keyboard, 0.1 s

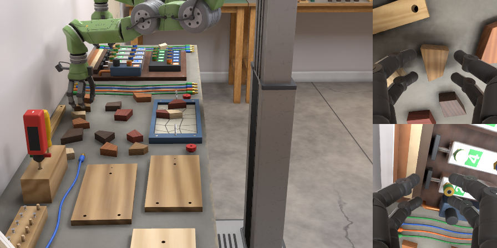R -364 550 2154, 0 100 0, 96 0 26, 38, tips 19 -27 147, 18 27 146, -18 27 146, -18 -27 146. L -377 645 1695, 0 100 0, 26 0 97, 50, tips 18 33 147, 18 -33 147, -18 -33 147, -18 33 147. Base. Camera 679, 0 40 92, 100 0 0

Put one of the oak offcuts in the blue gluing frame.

L> a1 f3 s1
